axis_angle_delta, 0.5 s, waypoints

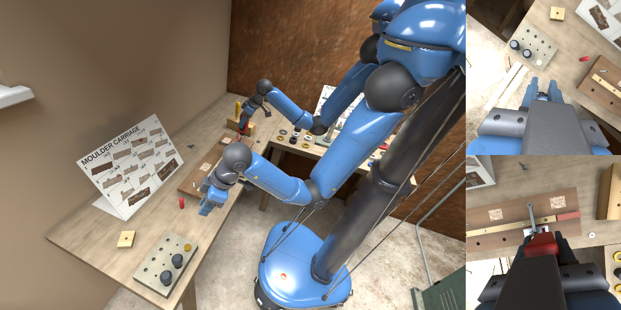R 542 -137 233, 36 1 -93, 2 -100 0, 46. L 442 444 263, 34 15 -93, 41 -91 0, 23. Base. Camera 233 811 814, 27 -73 -63, -91 -40 8

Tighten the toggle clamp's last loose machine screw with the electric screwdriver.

right position: 0.0 0.0 -0.9; rotation: -0.28 0.95 -0.12 0.3; gripper: 3.6
left position: 0.1 0.0 -0.1; rotation: 0.24 0.97 0.01 0.1
base: 0.0 0.0 0.0
